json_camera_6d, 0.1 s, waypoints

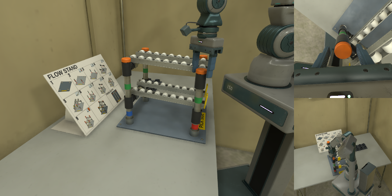R 201 -96 639, 0 90 43, -46 -38 80, 62. Base. Camera 1227, 0 -90 -43
{"arm": {"position": [0.201, -0.096, 0.639], "rotation": [-0.887, 0.204, -0.415, -0.463, -0.382, 0.800], "gripper": 0.062}, "base": [0.000, 0.000, 0.000]}

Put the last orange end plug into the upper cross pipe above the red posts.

{"arm": {"position": [0.202, -0.097, 0.638], "rotation": [-0.887, 0.203, -0.415, -0.462, -0.380, 0.801], "gripper": 0.062}, "base": [0.000, 0.000, 0.000]}
